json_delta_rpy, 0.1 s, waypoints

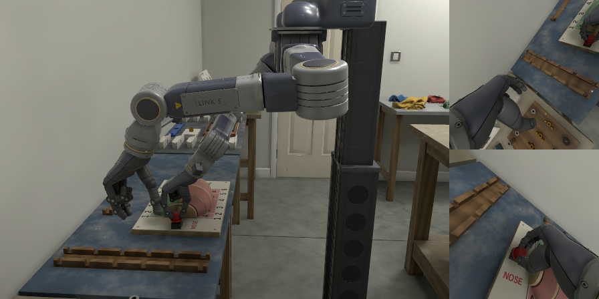R 410 133 43, -1 0 -100, 100 -6 -1, 13, tips 15 32 124, 24 61 125, 7 59 125, -10 43 56, -22 41 51. L 414 458 201, -25 8 -97, -91 33 26, 66, tips 15 -6 124, 24 -87 126, 6 -88 125, -10 -40 66, -21 -39 60. Base. Camera 171 1220 553, 8 -96 -27, -100 -9 -1

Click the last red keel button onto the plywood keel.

{"right": {"position": {"x": -1.1, "y": -2.0, "z": -1.7}, "rotation": {"roll": 0.0, "pitch": -0.3, "yaw": 0.9}, "grip": 0.00, "thumb": {"thumb_x": 3.7, "thumb_y": 26.8, "thumb_z": -10.1}, "index": {"index_x": -2.5, "index_y": -13.1, "index_z": -4.9}, "middle": {"middle_x": -1.2, "middle_y": -13.3, "middle_z": -6.3}, "ring": {"ring_x": -0.1, "ring_y": 0.3, "ring_z": -0.2}, "little": {"little_x": 1.0, "little_y": -1.7, "little_z": 1.6}}, "left": {"position": {"x": -0.4, "y": 0.5, "z": 0.1}, "rotation": {"roll": 0.2, "pitch": -0.1, "yaw": -0.3}, "thumb": {"thumb_x": 0.2, "thumb_y": 0.0, "thumb_z": 0.0}, "index": {"index_x": 0.0, "index_y": 0.0, "index_z": -0.1}, "middle": {"middle_x": 0.0, "middle_y": 0.5, "middle_z": 0.0}, "ring": {"ring_x": 0.0, "ring_y": 0.0, "ring_z": -0.8}, "little": {"little_x": 0.1, "little_y": 0.0, "little_z": -0.4}}, "base": {"forward": -0.1, "left": -0.3, "turn_left": 0.0}}
